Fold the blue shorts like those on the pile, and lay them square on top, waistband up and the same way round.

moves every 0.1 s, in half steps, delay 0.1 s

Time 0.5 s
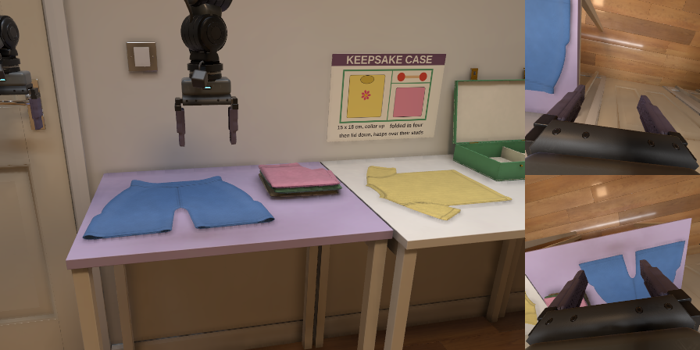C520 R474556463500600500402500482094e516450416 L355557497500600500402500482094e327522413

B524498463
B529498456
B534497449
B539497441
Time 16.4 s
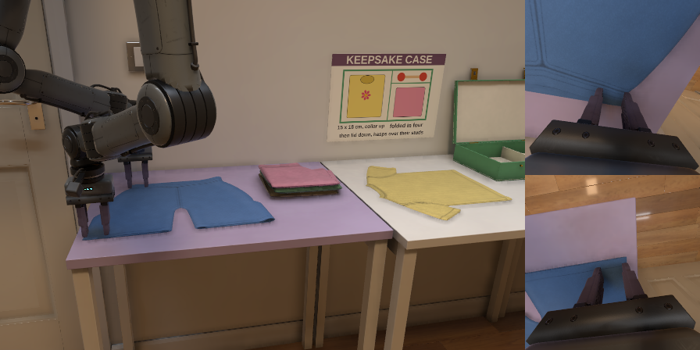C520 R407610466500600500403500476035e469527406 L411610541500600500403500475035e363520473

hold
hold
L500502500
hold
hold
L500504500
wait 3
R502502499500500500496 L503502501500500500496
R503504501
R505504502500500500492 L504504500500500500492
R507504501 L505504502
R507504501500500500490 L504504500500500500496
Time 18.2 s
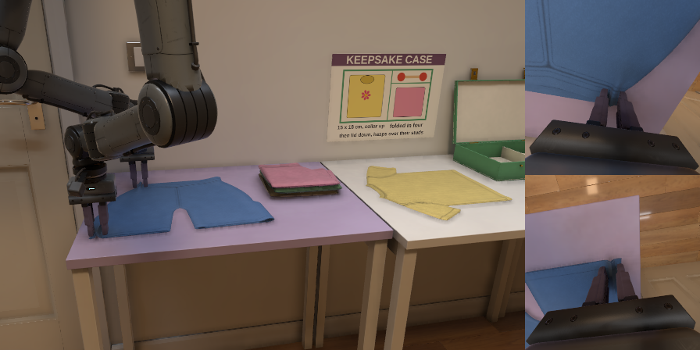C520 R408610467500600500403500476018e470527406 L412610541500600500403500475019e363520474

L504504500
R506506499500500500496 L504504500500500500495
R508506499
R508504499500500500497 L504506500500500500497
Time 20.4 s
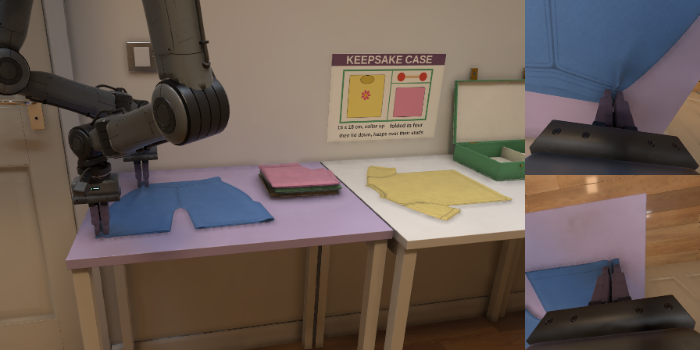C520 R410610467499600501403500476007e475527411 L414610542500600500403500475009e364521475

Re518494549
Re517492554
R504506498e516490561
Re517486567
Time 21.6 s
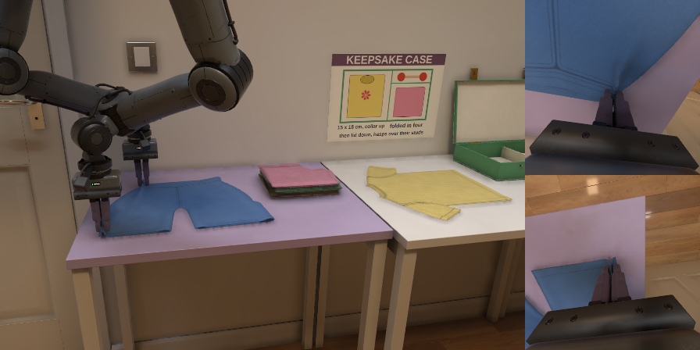C520 R411607467500600500403500476007e483520443 L415608542500600500403500475008e363521475

R508464503 L505482502
R510464502 L505482502
R514464502e501498502 L507482501
R516462506e515478544 L510482502
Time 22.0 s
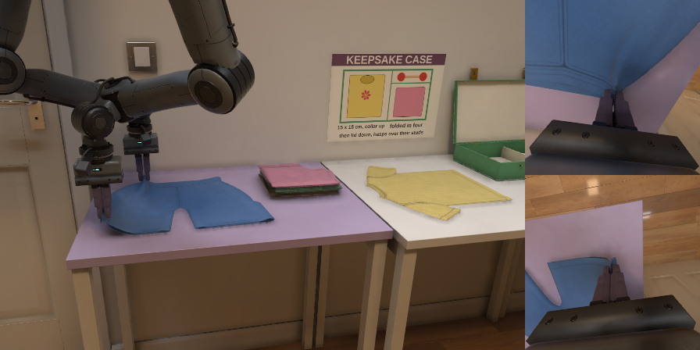C520 R413599468500600500403500476004e483520440 L416604542500600500403501475008e361521476

R519460509e528458577 L512480503
R526460508e533448579 L514480507
R530462504e535444568 L515480504
R533462505e535446554 L517480503
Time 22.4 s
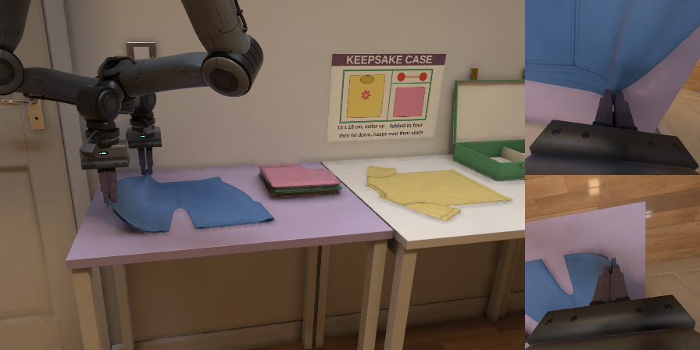C520 R418590469500600501403500476004e488512453 L418600543500600500403500475008e359521479

R536462508e535450544 L520480504
R540464511e539446537 L522482505
R544464511e541438538 L525484506
R547468512e543430538 L525484506
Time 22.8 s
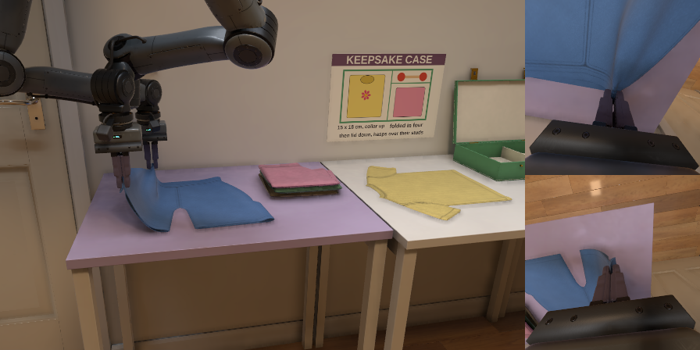C520 R426581471500600500403500476004e497501463 L422596544500600500403501475008e358522484

R551470512e545432526 L527484506
R554472513e551448501 L529486507501500502500
R556476512499500503500 L532488508500502504500
R559480513498500505500 L530490508498502505500
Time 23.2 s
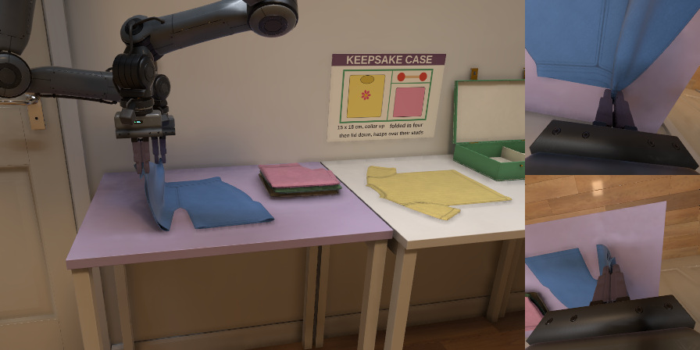C520 R438574474500600500403500476004e510485467 L429592545499600501403500476008e359525493

R562484516498500505500 L532492508498500505500
R564490515499500507500 L534494507498500505500
R564494515499500507500 L533496509499500507500
R564496515499500507500 L535498509499500507500
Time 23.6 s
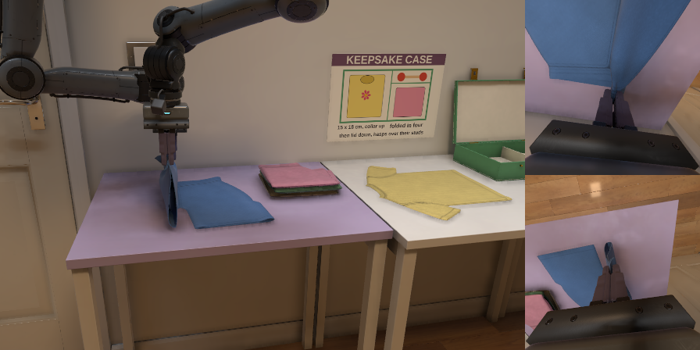C520 R450571477496600498403496476004e521480459 L435590547496600500403496476008e363526500

R562500516499500507500 L533498509499500507500
R563506513499500507500e537474455 L532502508497500508500
R560508512499500507500 L532504508497500508500
R559512513499500507500 L533504505497500508500
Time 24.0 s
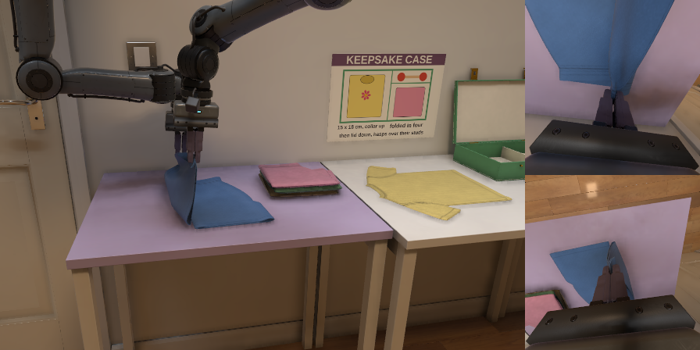C520 R464571480491600497403490476004e530475449 L443590549490599498404489476008e370528509

R556516512498500510500 L531506506499500507500
R554520513498500510500 L527510507499500507500
R551522512497500508500 L526510508497500508500
R548524509499500507500 L525510506497500508500
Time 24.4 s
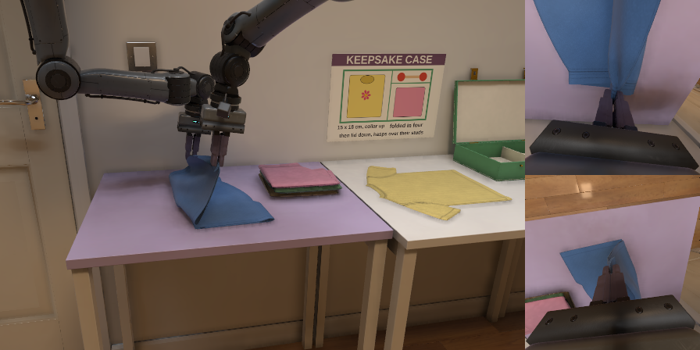C520 R477574483484599496404484476004e535472440 L449592550484599497404483476008e379528514

R546526510500500509500 L524512505499500507500
R541528508498500510500 L521514504499500507500
R536528508497500508500 L519514507499500507500
R534530507499500507500 L518514505499500507500
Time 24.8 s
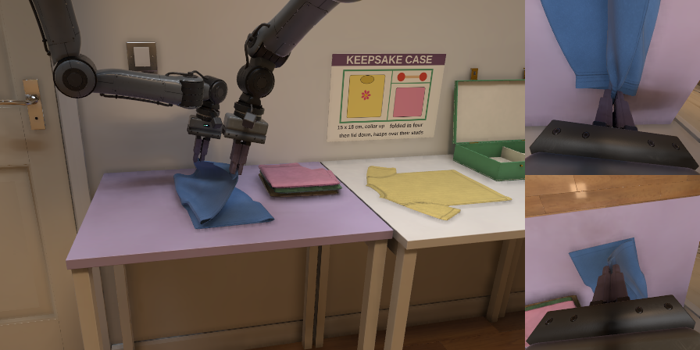C520 R487580486478597494406477477004e536473437 L455594552478597495406477476009e387527517

R531530506499500507500e496506506 L517514503499500507500
R527530506499500507500 L514514502499500507500
R523530507499500507500 L511514504499500507500
R520530504498500505500 L510514502499500507500
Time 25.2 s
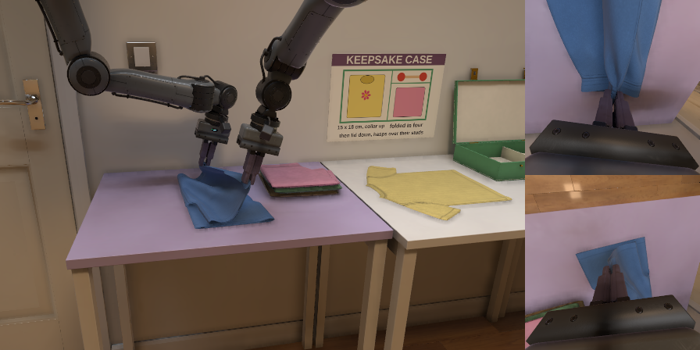C520 R493587488472596493407471477004e535475438 L458598553472596494407471477009e395526520

R519530503498500505500 L510514502499500507500
R517528503498500505500 L508512503498500505500
R512526503498500505500 L505512502498500505500
R507518501500502504500 L503508503
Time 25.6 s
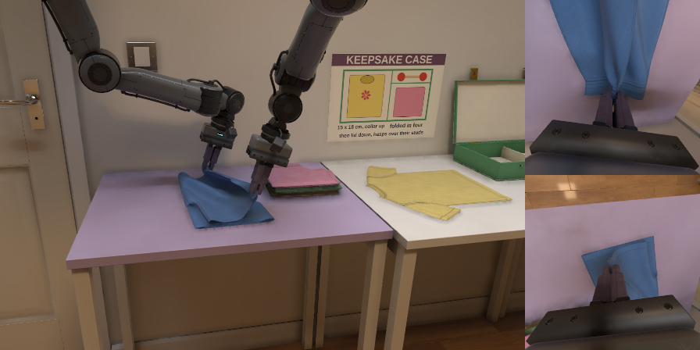C520 R498593488468594492408467477004e532479440 L460601553467594492409466477009e401524521

hold
R502500499500500500500
hold
hold
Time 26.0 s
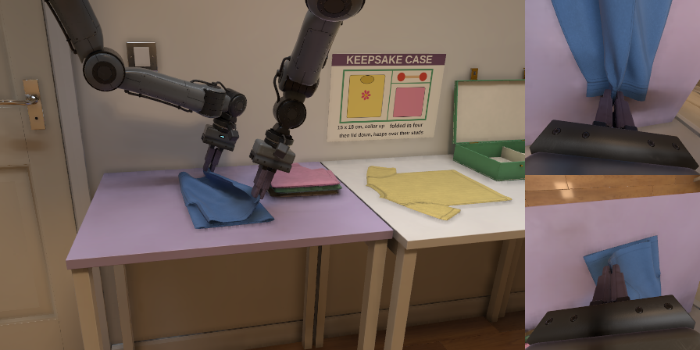C520 R499596489466594492409465478004e531480441 L461602553466594492409465477009e403524521

hold
R490492498 L495498498
R480484496 L490494498
R473482494499500498500 L488492497
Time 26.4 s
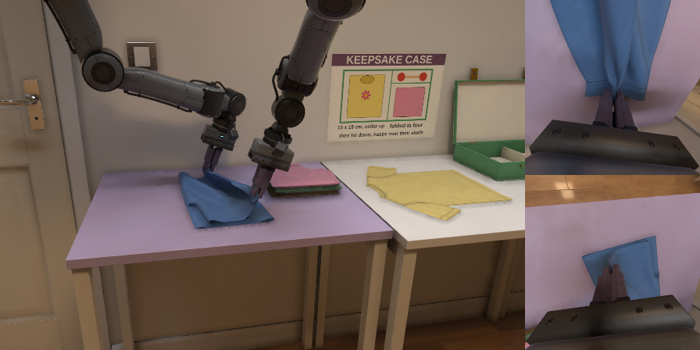C520 R497595488466594492409465478004e532480440 L460601553466594492409465477009e402524521

R472480495 L488490497501500497500
R467476495501500497500 L485488496
R464474494 L483488497501500497500
R464472494e506488499 L482488495
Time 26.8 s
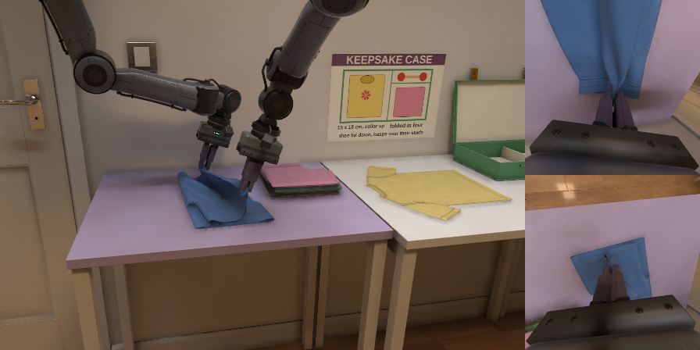C520 R490590487468595492408467478004e533479438 L457599552467594492409467477009e397525521

R462472493499500498500 L482488495501500497500
R457472493501500497500 L480488496
R456472494501500497500 L480488494499500498500
R457470493 L480488494500500496500
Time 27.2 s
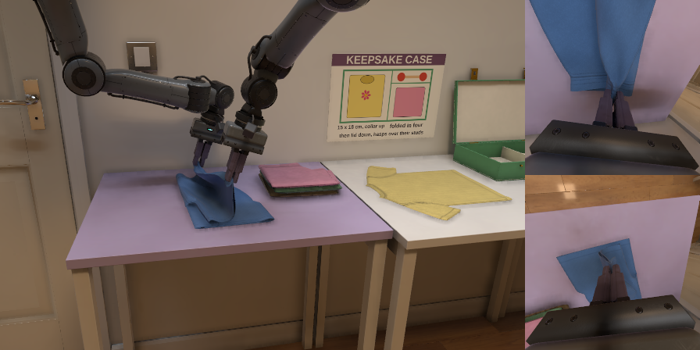C520 R480583485470595493407469478004e534476438 L452596551470595493408469477009e389527520

R457470491499498498500 L479488496
R454472490501498497500 L478490495501500497500
R455472492501500497500 L480490496
R457472491 L479490496499500498500
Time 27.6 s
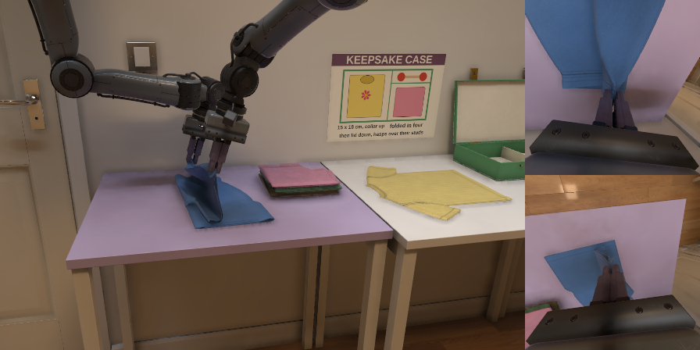C520 R472577483472596493407471477004e534476439 L448594550472596493407471477009e384527519

R458474490501500497500e497494517 L479490496501500497500
R460476489 L480492494501500497500
R463478490499500498500 L482494495
R467480491499500498500 L483492497499500498500
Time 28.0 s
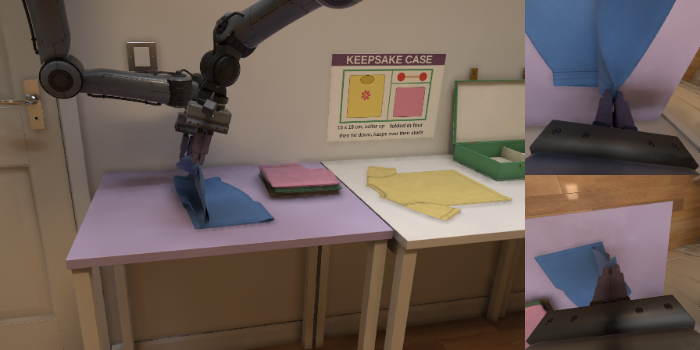C520 R463571481474596493407473477004e533475442 L444592549474596494407473477009e378528517

R469482494 L483494497501500497500
R471484493 L485496496
R477486493501500497500 L490496498
R488492497 L495498498
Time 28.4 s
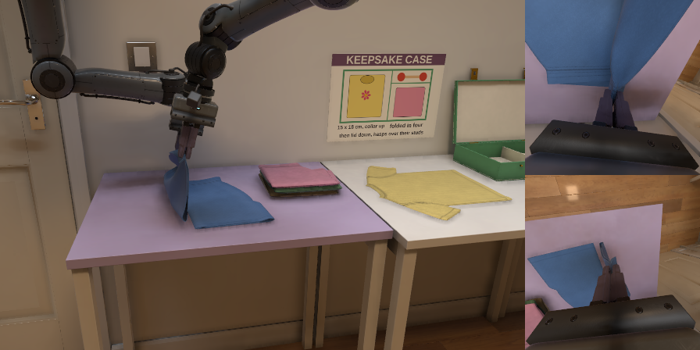C520 R456568479475597493406474477004e532476445 L441590548475597494406475476009e374528516

hold
R500500500 L500500500499500498500
hold
hold
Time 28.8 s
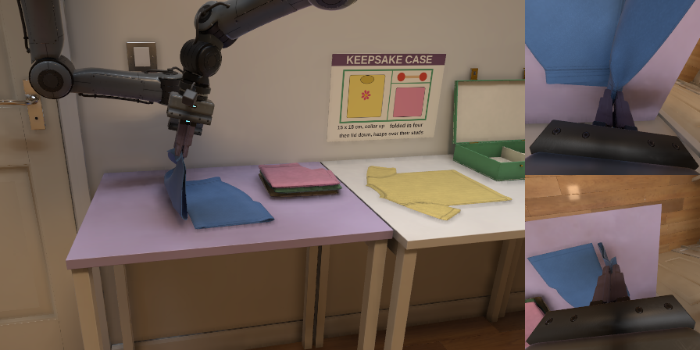C520 R455567479476597494406475477004e531476447 L440590548476597494406475477009e373528516

hold
hold
hold
hold
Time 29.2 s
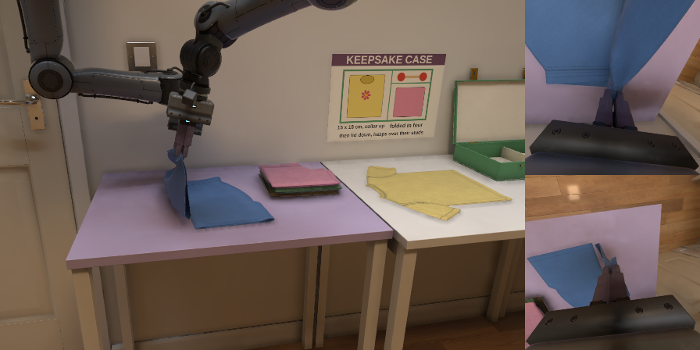C520 R455567479476597494406475477004e531476447 L440590548476597494406475477009e373528516

hold
hold
hold
hold
